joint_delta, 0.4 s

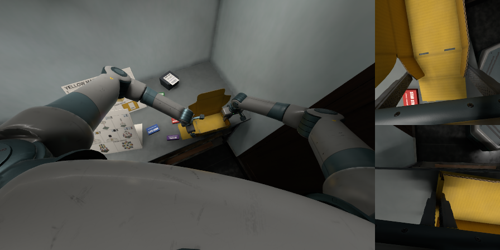R joints 57 27 -97 72 62 -55 -152, 627 -180 32, 10 5 -99, -45 89 0, 8. L joints 64 20 -120 95 38 -53 39, 515 55 41, 24 -11 -96, -88 -44 -17, 128. Torso joints 931. Base. Camera 118 10 875, 44 8 -90, 18 -98 0

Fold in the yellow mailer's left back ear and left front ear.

R500497500495505497497492 L503499500493508505492499 B500500500
